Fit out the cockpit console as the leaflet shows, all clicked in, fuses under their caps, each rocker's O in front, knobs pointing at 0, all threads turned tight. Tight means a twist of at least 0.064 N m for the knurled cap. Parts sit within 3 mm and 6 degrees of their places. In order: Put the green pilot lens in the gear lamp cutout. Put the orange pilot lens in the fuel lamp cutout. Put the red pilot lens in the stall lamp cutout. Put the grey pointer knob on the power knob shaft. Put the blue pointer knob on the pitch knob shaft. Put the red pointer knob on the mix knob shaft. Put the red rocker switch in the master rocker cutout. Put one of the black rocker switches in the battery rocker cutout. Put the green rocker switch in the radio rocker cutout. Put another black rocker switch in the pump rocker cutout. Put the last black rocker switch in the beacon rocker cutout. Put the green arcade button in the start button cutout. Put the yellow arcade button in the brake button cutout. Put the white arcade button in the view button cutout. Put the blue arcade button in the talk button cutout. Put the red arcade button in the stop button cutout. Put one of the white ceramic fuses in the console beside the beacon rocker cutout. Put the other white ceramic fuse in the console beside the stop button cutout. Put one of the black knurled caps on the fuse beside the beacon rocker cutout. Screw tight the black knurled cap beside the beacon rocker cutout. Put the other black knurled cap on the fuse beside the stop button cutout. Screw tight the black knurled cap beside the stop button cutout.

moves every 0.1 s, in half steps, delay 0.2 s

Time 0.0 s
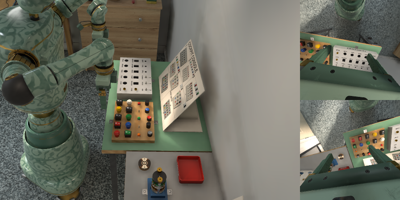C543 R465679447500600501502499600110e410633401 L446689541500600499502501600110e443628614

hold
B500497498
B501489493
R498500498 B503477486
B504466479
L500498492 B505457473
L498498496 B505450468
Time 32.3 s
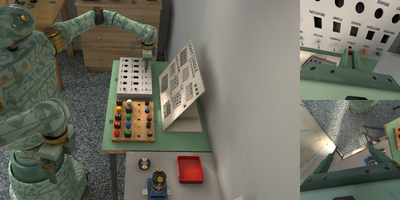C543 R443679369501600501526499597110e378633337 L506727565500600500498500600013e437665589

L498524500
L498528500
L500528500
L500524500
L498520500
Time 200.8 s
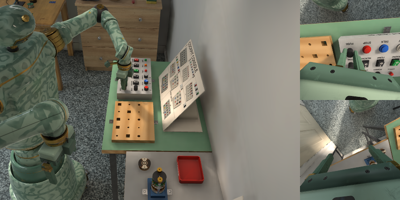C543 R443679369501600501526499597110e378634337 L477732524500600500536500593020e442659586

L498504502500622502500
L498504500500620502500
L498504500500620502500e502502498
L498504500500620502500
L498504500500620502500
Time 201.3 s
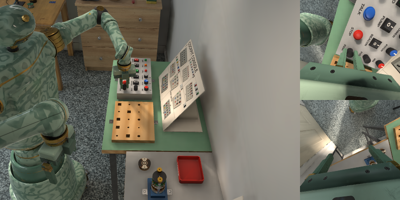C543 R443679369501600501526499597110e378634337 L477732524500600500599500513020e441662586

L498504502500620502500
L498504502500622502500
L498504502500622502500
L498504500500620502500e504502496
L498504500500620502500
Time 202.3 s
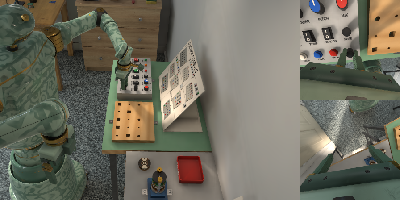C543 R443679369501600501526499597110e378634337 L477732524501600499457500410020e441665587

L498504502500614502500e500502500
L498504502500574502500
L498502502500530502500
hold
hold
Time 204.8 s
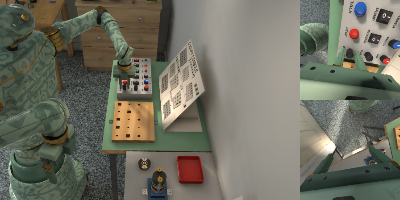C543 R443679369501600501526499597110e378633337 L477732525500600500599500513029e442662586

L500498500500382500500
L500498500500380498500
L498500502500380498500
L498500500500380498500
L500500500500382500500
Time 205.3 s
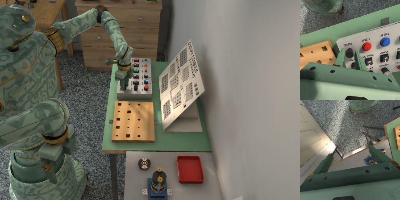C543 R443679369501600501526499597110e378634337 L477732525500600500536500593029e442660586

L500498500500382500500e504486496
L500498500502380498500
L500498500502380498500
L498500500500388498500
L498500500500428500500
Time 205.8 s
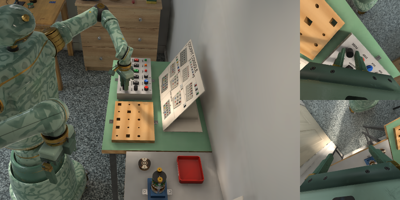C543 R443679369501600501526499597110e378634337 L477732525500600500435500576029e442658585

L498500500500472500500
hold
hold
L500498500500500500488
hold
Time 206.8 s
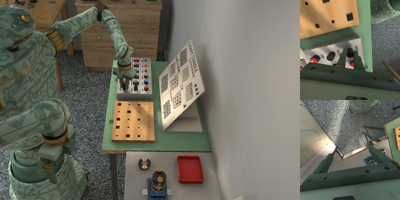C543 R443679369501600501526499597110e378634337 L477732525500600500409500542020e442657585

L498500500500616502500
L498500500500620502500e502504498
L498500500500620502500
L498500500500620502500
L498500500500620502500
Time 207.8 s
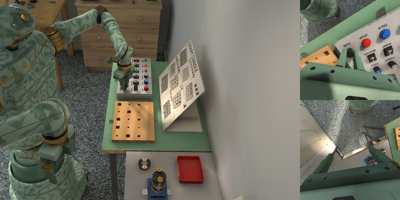C543 R443679369501600501526499597110e378633337 L477732524500600500572500570020e442661586

L498500502500620502500
L498500502500618502500
L498500502500618502500
L498500502500620502500
L500500502500620502500e502504498
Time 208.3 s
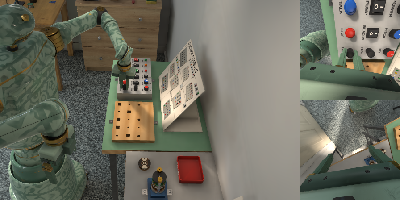C543 R443679369501600501526499597110e378634337 L477733524500600500596500470020e441662586

L500500502500620502500
L500500502500620502500
L500500502500620502500
L500500502500618502500e500498502
L500500502500618500500
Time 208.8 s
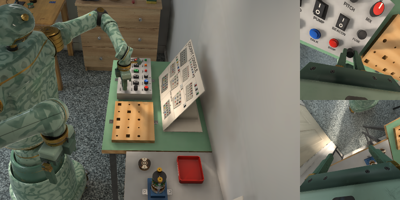C543 R443679369501600501526499597110e378633337 L477733524500600500519500402020e441664586

L500500502500620500500
L500500500500620502500
L500500500500620502500
L500500500500612502500
L500500500500572500500
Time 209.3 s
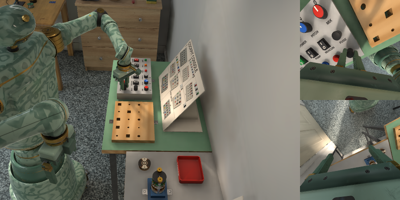C543 R443679369501600501526499597110e378634337 L477733524500600500423500436020e441665587

L500500500500528500500
hold
hold
L498500500500500500509
hold
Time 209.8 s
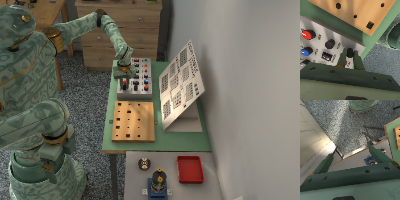C543 R443679369501600501526499597110e378634337 L477733525500600500403500474020e441666587

L500500500500492500500
L500498500500452500500
L500498500500408500500e502490498
L500498500500386498500
L498500500502380498500
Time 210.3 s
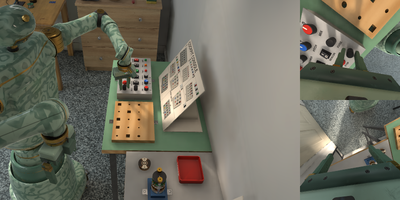C543 R443679369501600501526499597110e378634337 L477733524500600500411500454029e441666587

L498500500502380498500
L500500500500380498500
L498498500500382498500
L498498502500380500500e502490498
L498498500500380500500
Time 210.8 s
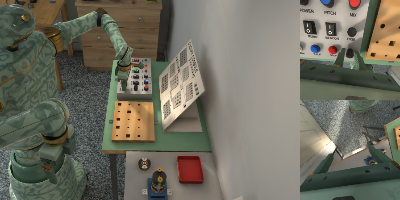C543 R443679369500600501526499597110e378634337 L477733524500600500498500400029e441665586

L500500500500380498500
L500500500502382498500
L500500500502380500500
L498498500500380500500e502488498
L498498500500382498500
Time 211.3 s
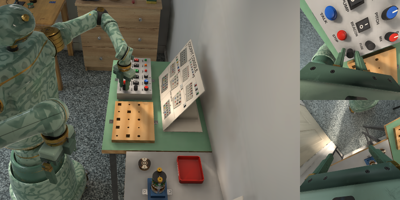C543 R443679369501600501526499597110e378634337 L477733525500600500587500451029e441663586

L498498500502382498500
L500500500500380500500
L500500500500380498500
L500500500500380498500
L498500500500380500500e504488496
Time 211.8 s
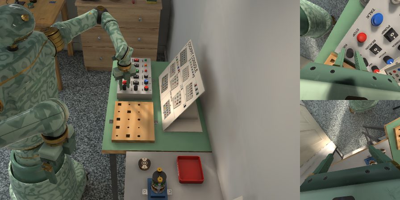C543 R443679369501600501526499597110e378634337 L477733525500600500585500553029e442661586

L500498500500380500500
L500498500502382498500
L498500500502382498500
L498500500500380498500
L500498500500380498500
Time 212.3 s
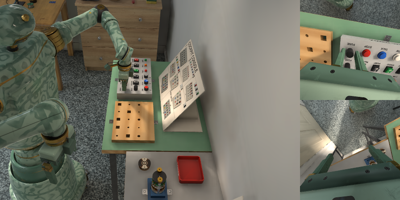C543 R443679369501600501526499597110e378634337 L477733525500600500494500600029e442659585

L500498500500380498500e502486498
L498500500500388500500
L498498500500428500500
L498500500500472500500
hold
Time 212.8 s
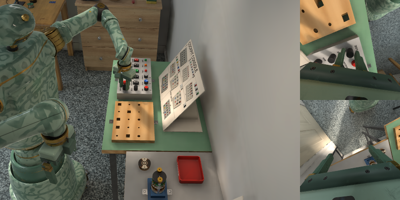C543 R443679369501600501526499597110e378634337 L477733525500600500412500547029e442657585

hold
L500498500500500500488
hold
hold
hold
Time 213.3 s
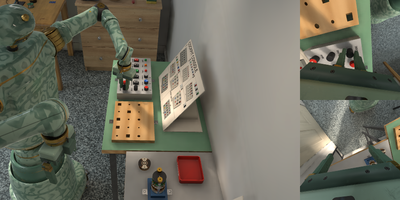C543 R443679369501600501526499597110e378634337 L477733524500600500409500542020e443657585

L498498500500508500500
L498498500500548500500
L498500500500592500500
L498500500498616500500
L498500500498620502500
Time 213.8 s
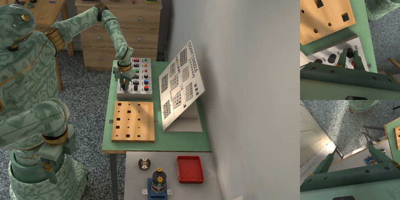C543 R443679369501600501526499597110e378634337 L477733524500600500421500561020e443657585

L498500500500618502500
L498500500500618502500e502502498
L498500500500620502500
L498500502500620502500
L498500502500620502500
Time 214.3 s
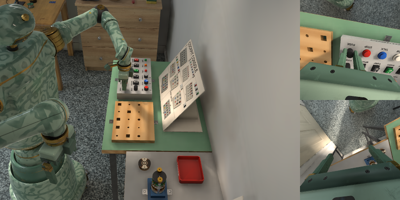C543 R443679369501600501526499597110e378633337 L477733524500600500515500599020e442660586

L498500502500620502500
L498500500500620502500
L498500500500620502500
L498500500500620502500e500500502
L498500502500618502500
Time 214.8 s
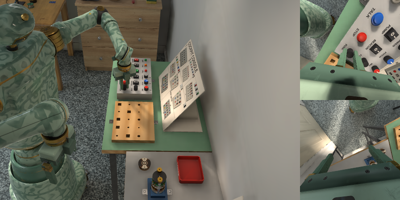C543 R443679369501600501526499597110e378633337 L477733524500600500594500533020e442662586

L498500502500618502500
L498500502500620502500
L498500502500620502500
L498500502500620502500
L498500502500618502500e500498500
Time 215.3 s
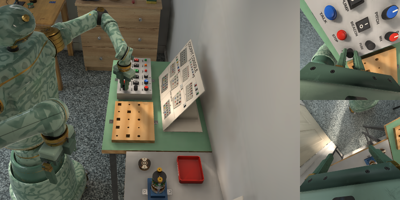C543 R443679369501600501526499597110e378634337 L477733524501600500574500433020e441663586

L498500502500620502500
L498500502500620502500
L498500502500620502500
L498500502500618502500
L498500502500618502500
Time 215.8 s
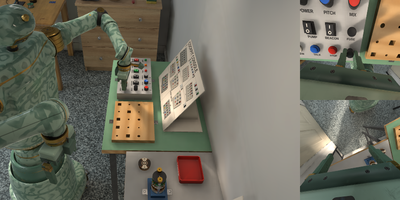C543 R443679369500600501526499597110e378634337 L477733524500600500476500403020e441664586

L498500502500620502500
L498500502500612502500
L498500500500572502500
hold
L498498500500504500500
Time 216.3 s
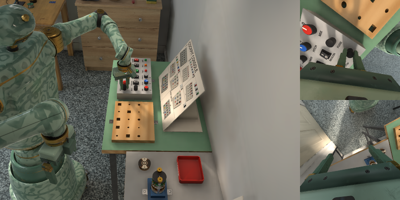C543 R443679369501600501526499597110e378634337 L477733524500600500405500469020e441667587

hold
hold
L498498502500500502509
hold
hold
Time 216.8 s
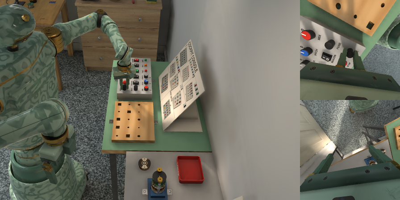C543 R443679369501600501526499597110e378634337 L477733524500600500403500474020e441667587

L500500500
L500500500500492500500
L500500500500454498500e502490498
L500498500502412498500
L500498500502388498500
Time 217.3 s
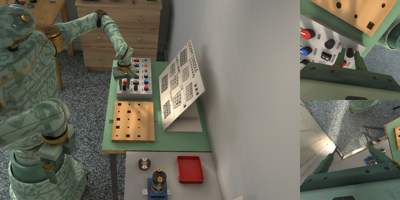C543 R443679369501600501526499597110e378634337 L477733525500600500405499469029e441667587

L498500500500384500500
L498500500500384498500
L500498500500384498500
L500498500500384498500
L500500500500384500500e504490496
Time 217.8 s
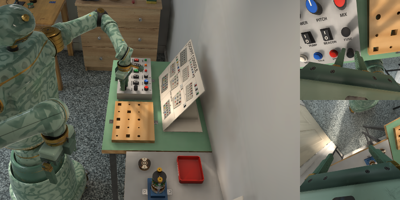C543 R443679369501600501526499597110e378634337 L477733525500600500474500403029e441665586

L498500500502384500500
L498498500502384498500
L498498500502384498500
L500500500500384498500
L500500500500384498500e504490496
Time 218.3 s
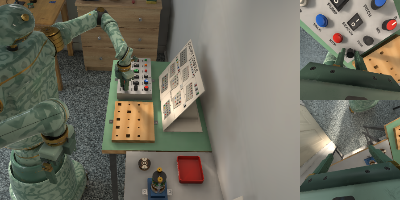C543 R443679369501600501526499597110e378633337 L477733525500600500570500429029e442663586

L500500500500384500500
L500498500500384500500
L498500500500392500500
L498498500500430498500
hold
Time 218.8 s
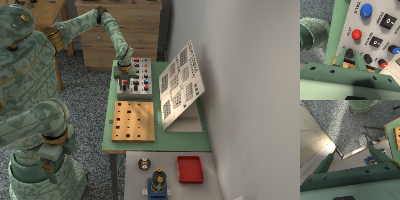C543 R443679369501600501526499597110e378634337 L477733525500600500597500524029e442662586

L500498500500496500500
L500500500
L500500500500500500497
hold
L498498500500500500497
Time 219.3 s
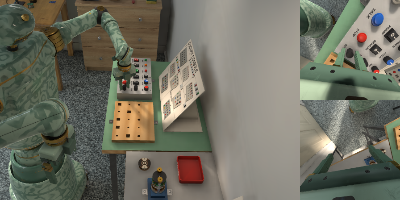C543 R443679369501600501526499597110e378634337 L477733525500600500590500544029e442662586

hold
L500500500500502500497
L500500500
L500500500500500500497
hold
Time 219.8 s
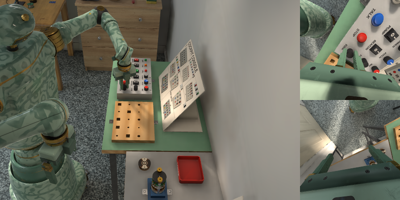C543 R443679369501600501526499597110e378634337 L477733525500600500590500544021e442662586

L500500500500508500500
L500500500500546500497
L500500500500588500500
L500500500500610502500
L498500500500616502500e502500498
L498500500500616502500
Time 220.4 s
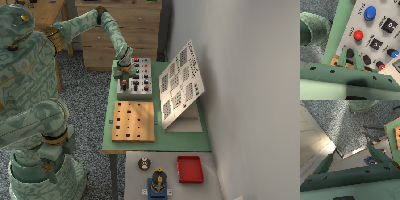C543 R443679369501600501526499597110e378634337 L477733525500600500599500514020e442662586

L498500500500616502500
L498500500500616502500
L498500500500616502500
L498500500500616502500
L498500500500616502500
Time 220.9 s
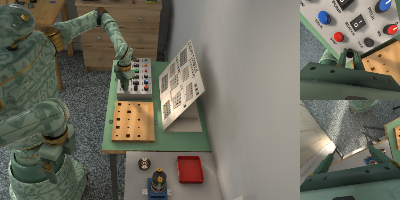C543 R443679369501600501526499597110e378633337 L477733524500600500562500422020e441664586

L498500500500616502500e502500498
L498500500500616502500
L498500502500616502500
L500500502500618502500
L500500500500618502500
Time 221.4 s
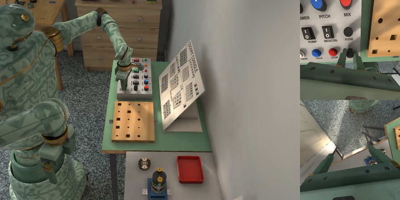C543 R443679369501600501526499597110e378634337 L477733524501600500464500407021e441665586

L500500500500610502500
L500500500500570500500
L498500500500528500500
hold
hold
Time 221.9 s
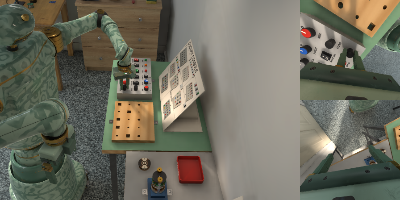C543 R443679369501600501526499597110e378633337 L477733524500600500404500472020e441667586

L498500502500502500525
hold
hold
hold
hold
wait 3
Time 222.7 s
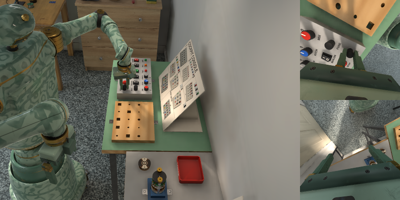C543 R443679369501600501526499597110e378633337 L477733524500600500403500474035e441667587

L500494500
L500476500
L500454500500496500500
L500432498500486500500e498472502
L500422498500474500500
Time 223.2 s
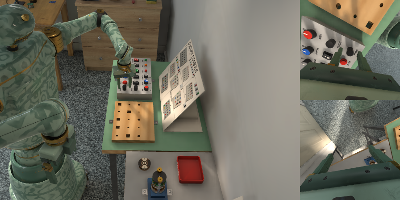C543 R443679369501600501526499597110e378633337 L477730525500600500403500474045e441666587

L498424498500466500500
L498434496500462500500
L496442496500460500500
L496444494500460500500
L492444492500460500500
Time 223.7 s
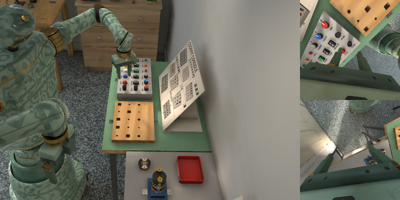C543 R443679369501600501526499597110e378634337 L477712524500600500413500450045e440660587

L487446489500460500500
L481454481500462500500
L473466471500464500500
L464480466500468500500
L462492464500472500500
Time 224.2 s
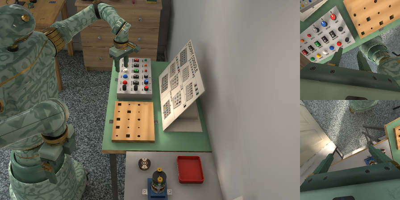C543 R443679369501600501526499597110e378634337 L473699521500600500436500423045e441654586

L473500477500484500500
L490500490500494502500
hold
L500500500500500500500
hold
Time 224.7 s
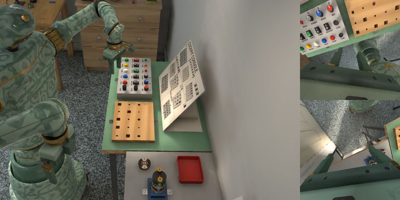C543 R443679369501600501526499597110e378634337 L467697515500600500450500414045e443650583

hold
hold
hold
hold
hold
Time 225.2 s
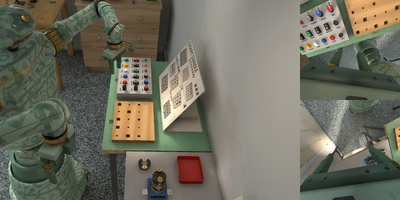C543 R443679369501600501526499597110e378634337 L467698515500600500450500414045e443650583

hold
hold
hold
hold
